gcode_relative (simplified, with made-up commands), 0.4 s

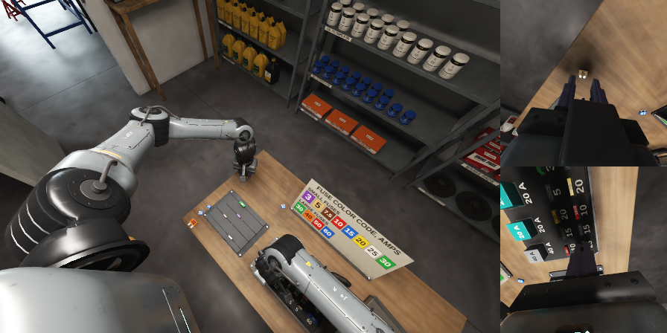R 261 51 75, 0 0 -100, -98 -19 0, 4. L 412 422 47, 0 0 -100, 66 -75 0, 31. Base. Camera 196 55 892, 26 40 -88, 84 -55 0

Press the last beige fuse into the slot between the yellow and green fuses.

T1 G91 G1 X-0.4 Y0.4 Z-7.7 A0.0 B0.0 C0.0 S0.0
T2 G91 G1 X-7.1 Y-3.2 Z-18.6 A0.0 B0.0 C-0.9 S30.7
